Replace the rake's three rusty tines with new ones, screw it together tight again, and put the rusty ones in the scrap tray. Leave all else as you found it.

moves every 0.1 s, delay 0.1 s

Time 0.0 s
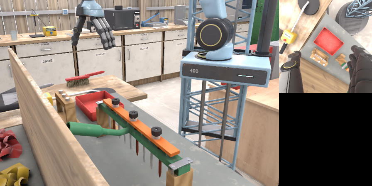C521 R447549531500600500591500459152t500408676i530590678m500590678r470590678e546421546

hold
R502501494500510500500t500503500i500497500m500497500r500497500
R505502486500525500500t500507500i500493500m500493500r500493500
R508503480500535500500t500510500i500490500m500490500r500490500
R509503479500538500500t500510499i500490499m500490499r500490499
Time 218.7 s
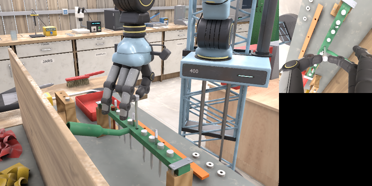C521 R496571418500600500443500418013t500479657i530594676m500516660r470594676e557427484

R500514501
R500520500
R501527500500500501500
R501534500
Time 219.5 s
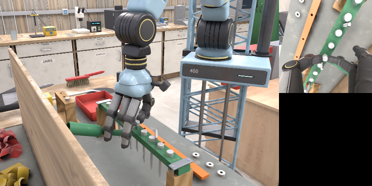C521 R497593419500600500443500418013t500479657i530594676m500516660r470594676e550434473

R500504500
hold
hold
Rt500503499m500494497
Rt500501500m500498499
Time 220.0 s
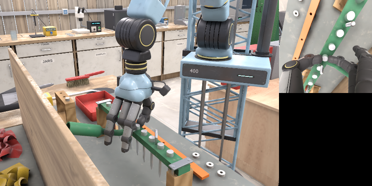C521 R497595419500600500443499418013t500480657i530594676m500516660r470594676e548435471

Rt500499500m500501500
hold
Rt500499500
Rt500499500m500501500
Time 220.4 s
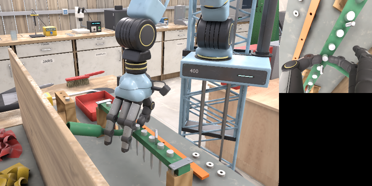C521 R497595419499600500443499418016t500478657i530594676m500518660r470594676e548435471

Rt500496500i500504498m500504500r500504498
Rt500495500m500506500
Rt500495500
Rt500498500
R500498500m500501500
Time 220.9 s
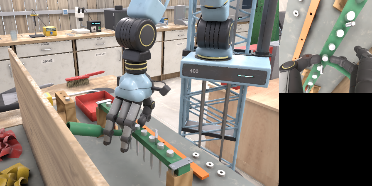C521 R497595419499600500443499418025t500474657i530598674m500523660r470597674e548435471

R500490500t500501500
R500480500i500509496r500509496
R500470501i500518490r500517491
R499465501t500501501i500519488r500516491
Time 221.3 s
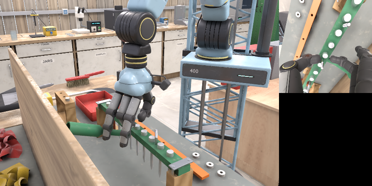C521 R497589419499600499443499418025t500474657i530603672m500523660r470603672e550434474

R495464508500504499500i500515489r500514490
R490468518501508499500i500510492r500511491
R481478532501512500500i500506495r500508493
R475488542500514500500r500505496
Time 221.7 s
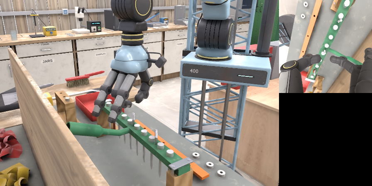C521 R494575424500600500437500422025t500475658i530622659m500523660r470621660e555428483

R471496547500515500500i500502498r500503498
R470501548500515500500
R473508546501514500500
R476513540501513500500
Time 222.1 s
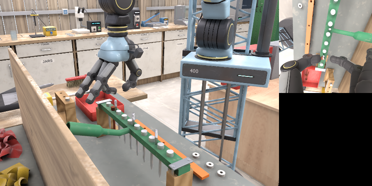C521 R482574443500600499422499438025t500475658i530624657m500523660r470625657e553425491

R484518527501510500500e489505493
R492518512500506500500
R498512502
hold
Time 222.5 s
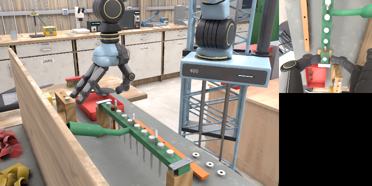C521 R476581453500600499414500448025t500475658i530624657m500523660r470625657e548427489

hold
R501499500
hold
hold
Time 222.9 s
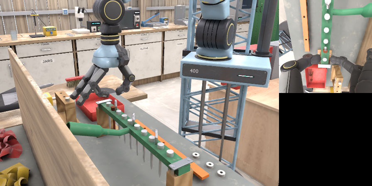C521 R476581453500600500414500448025t500475658i530624657m500523660r470625657e548427489

R500510500
R500520500
R500525500
R500524501
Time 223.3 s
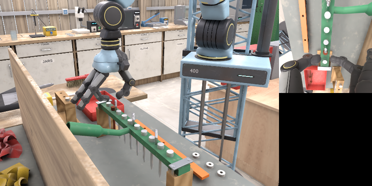C521 R476586453500600500414500448025t500475658i530624657m500523660r470625657e545429487

R501520501
R500516500
R500509499
R500503500
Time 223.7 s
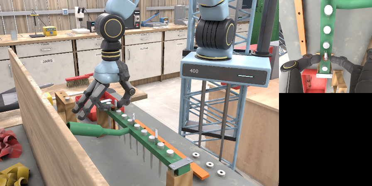C521 R476594453500600500414500448025t500475658i530624657m500523660r470625657e541432483

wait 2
Rt500501500m500499500
Rt500505500m500496500
hold
Rt500504500m500496500
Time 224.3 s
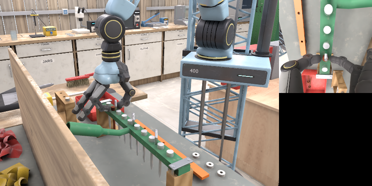C521 R476594453500600500414500448022t500476658i530624657m500522660r470625657e540433482

Rt500503500m500496500
Rt500503500m500496500
Rt500499499m500499499
Rt500501498i500496503m500497498r500498502
Rt500503498i500493506m500494497r500493506
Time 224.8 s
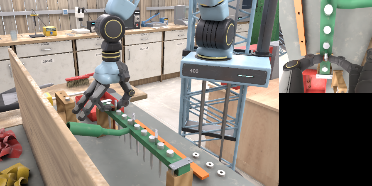C521 R476594453500600500414500448015t500480658i530624657m500518660r470625657e540433482

Ri500492506m500494497r500491508
R500498500t500504498i500492506m500493497r500491507
R500489500t500504498i500492506r500492506
R500478500i500492505r500493505
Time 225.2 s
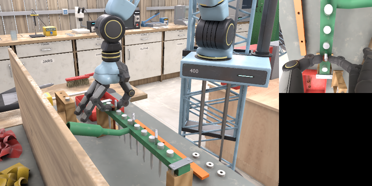C521 R476594453500600500414500448014t500480657i530616664m500517659r470616665e540433482

R500465501i500492505
R500457500i500492505
R500453500t500504498i500492505r500501499
R501453500i500492504
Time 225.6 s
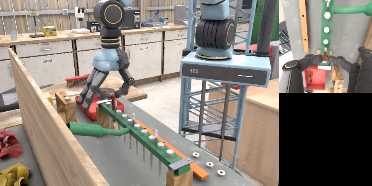C521 R476581453500600499414499448013t500480657i530606670m500517659r470606671e547427489

R500454501500500501500i500492504
R499455504499500501500i500493503
R496462520497500499500
R491471539494500498500
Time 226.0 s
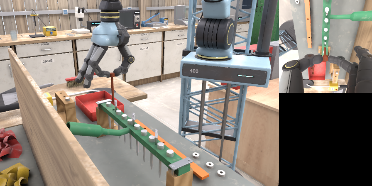C521 R476562454498600498414498448013t500480657i530597675m500517659r470603673e557421500

R487482552491500497500
R487490556490500496500
R487495557489500495500
R486498557488500494500
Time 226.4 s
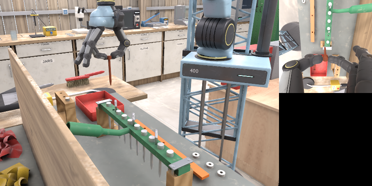C521 R472553473502599487414495449013t500480657i530595676m500517659r470603673e560418513

R486500558488500494500
R486503557488500494500
R486507557488500494500
R486513556488500494500
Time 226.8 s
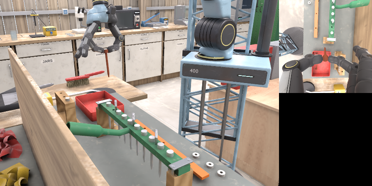C521 R467553496510595469414493450013t500480657i530595676m500517659r470603673e554419518

R487521553487501494500
R488529549488501494500
R490536541488501494500
R492541533489501494500
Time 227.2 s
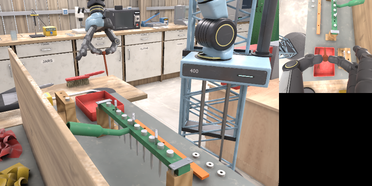C521 R461560518517586452413491452013t500480657i530595676m500517659r470603674e532426520

R494545525489501495500
R496548519490500495500e441540515
R497550513491500495500e446542513
R498551508494500496500
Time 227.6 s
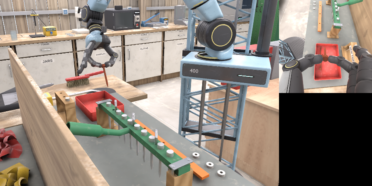C521 R459579529524575439412490454013t500480657i530595676m500517659r470603674e506441526

R499548504496500498500
R500541501
R500533500500501500500
R500526500
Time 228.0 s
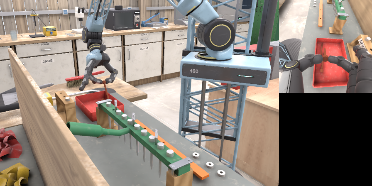C521 R458599531527570434412491454013t500480657i530595676m500517659r470603674e490456531

R501517500
R500508500
hold
hold
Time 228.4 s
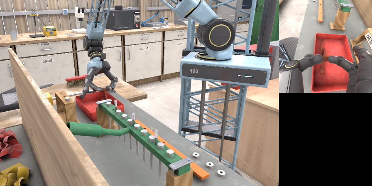C521 R458607531527570434411491455013t500480657i530595676m500517659r470603674e485461532

hold
hold
hold
hold
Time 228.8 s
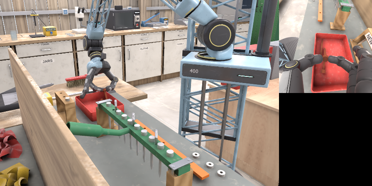C521 R458607531527570434411491455013t500480657i530595676m500517659r470603674e486461532

hold
Rt500503499m500495498r500503498
Rt500501500m500499500r500501499
Rt500499500m500501500r500501500
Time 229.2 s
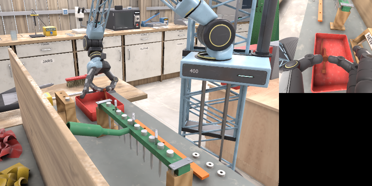C521 R458607531527570434411491455013t500480657i530595676m500517659r470603674e486461532

hold
Rt500499499m500501499
Rt500498500
Rt500496500i500504498m500504500r500502499
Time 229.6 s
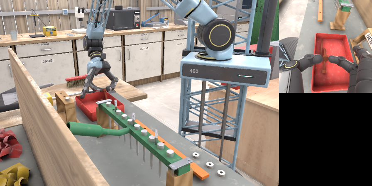C521 R458607531527570434411491455016t500479657i530595676m500519660r470603674e486461532

Ri500509496r500506496
Ri500515492r500513491
Ri500516490r500512491
R500497500t500499501i500515490r500509493
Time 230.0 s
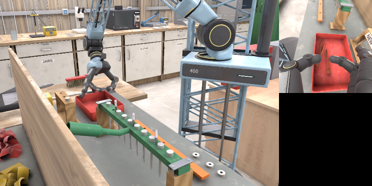C521 R458607531527570434411491455023t500476657i530603672m500522660r470607671e486461532

R501488500502500501500i500511492r500511491
R501479499505500503500i500508495r500511491
R500473497511500507500i500506496e532466477
R500471496517500510500i500505496r500505496e543458468
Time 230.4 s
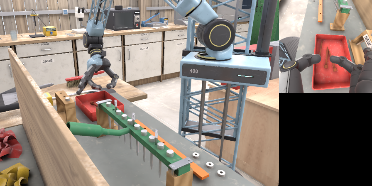C521 R458602531525573436411491455025t500475658i530620661m500523660r470619662e490457530

R498471492520499511500r500503497e551456469
R494472487521499510500e555459477
R490474482521499510500e555464483
R486475477520499510500e549471483
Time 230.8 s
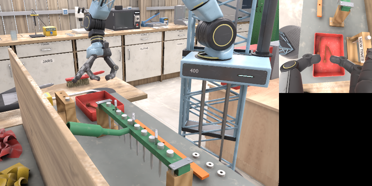C521 R457591529514589457413490452025t500474658i530624657m500523660r470624657e509439519

R479478469516499507500e532483477
R472483460512499503500
R467491455511499501500
R467497454510500502500
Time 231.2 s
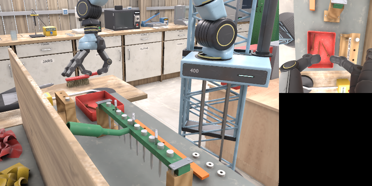C521 R448582517505598479414494449025t500475658i530624657m500523660r470625657e523432510

R468501454510500502500
R469504456509500502500
R470509458508500503500
R474512464506500504500
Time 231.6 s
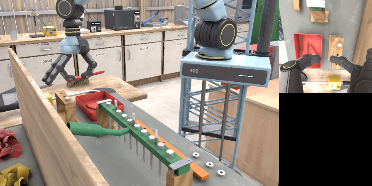C521 R434582498504600494414500448025t500475658i530624657m500523660r470625657e520438494

R483515476504500503500
R491515488
R497510496
hold
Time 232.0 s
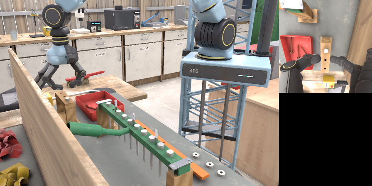C521 R426588488501600501414501448025t500475658i530624657m500523660r470625657e516445484

hold
hold
R501508501e498504496
R501516500
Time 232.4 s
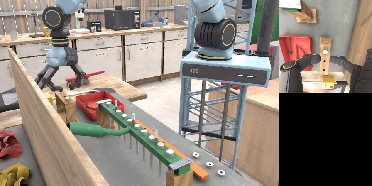C521 R426589487500600500414500448025t500475658i530624657m500523660r470625657e515445484

R500520500
R500519500
R500517501
R501514500
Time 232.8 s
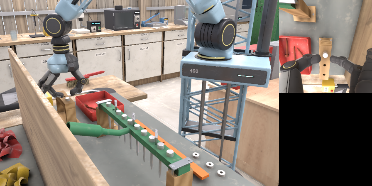C521 R426596487500600500414500448025t500475658i530625657m500523660r470625656e512449482

R500508500
hold
hold
Rt500503500m500497500
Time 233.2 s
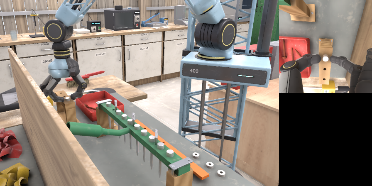C521 R427600487500600500414500448024t500475658i530625657m500522659r470625656e510450482

Rt500505500m500496500
hold
Rt500504500m500496500
Rm500496501
Rt500499500m500501500
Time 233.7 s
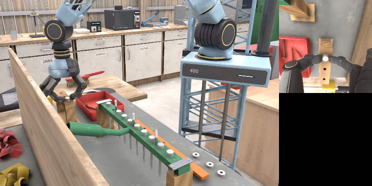C521 R427600487500600500414500448016t500479658i530625657m500518660r470625656e510450482

Rt500500499i500499501m500498499r500498501
Rt500502498i500494505m500496497r500493506
Rt500503498i500493506m500493497r500493506
Ri500492506r500492506
R500495500t500504499i500492506m500494498r500492506
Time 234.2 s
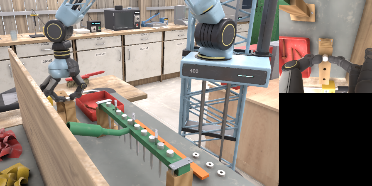C521 R427600487500600500414500448014t500479657i530620661m500517659r470620661e510450482

R500485500i500492506r500492506
R500473500i500492505m500494498r500492505
R501463500i500492505m500493497r500492505
R501457500t500504499i500492505r500492505
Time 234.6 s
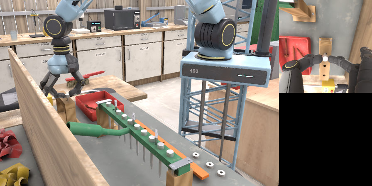C521 R426594487500600500414500448013t500480657i530610668m500517659r470610668e513448483

R500455500i500492505r500492505
R500455500t500505498i500492504r500492504
R500456500e520485506
R504454498i500496502r500495502e522485506
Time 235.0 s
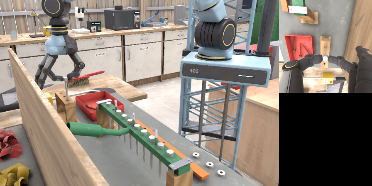C521 R427576487500600500414500448013t500480657i530600674m500516659r470600674e522440487

R510453493i500496502r500497502
R520457487
R531465479
R539476473
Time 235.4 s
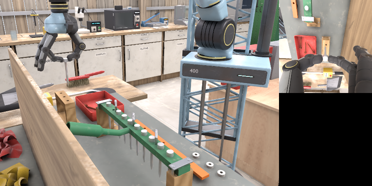C521 R431557485500600500414499448013t500480657i530595676m500516659r470596676e533433490

R543485470
R544493469
R545497469
R545501469
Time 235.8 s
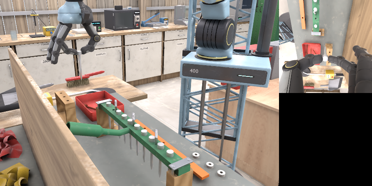C521 R448550473499600500414499448013t500480657i530595677m500516659r470595677e548425494

R545504469
R543510470
R541517471
R533524477
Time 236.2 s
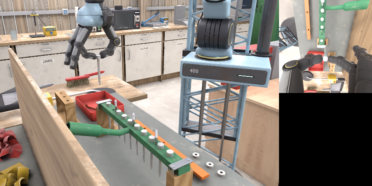C521 R467551460499600500414499448013t500480657i530595677m500516659r470595677e559422498

R520529486
R508529495e495506483
R502525499
R501516500
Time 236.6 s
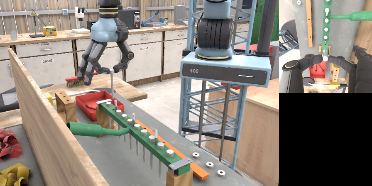C521 R476563453500600500414500448013t500480657i530595677m500516659r470595677e559423493

R500507501
hold
hold
hold
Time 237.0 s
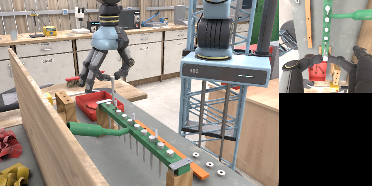C521 R476567453500600500414500448013t500480657i530595677m500516659r470595677e558424490

R499505499
R499510499
R499513499
R500513500
